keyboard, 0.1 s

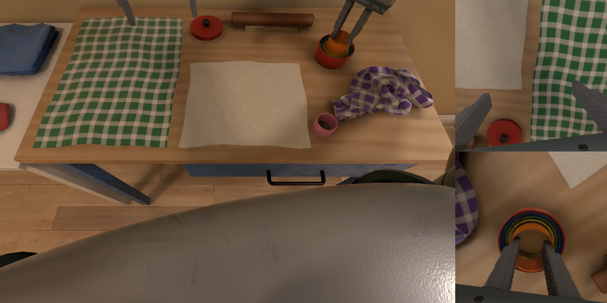R 339 449 563, 0 100 0, -71 0 70, 35. L -145 308 474, 0 100 0, -98 0 -22, 128. Base. Head -13 66. Camera 1350, 0 92 40, 100 0 0

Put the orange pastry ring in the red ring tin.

R> f5 z6
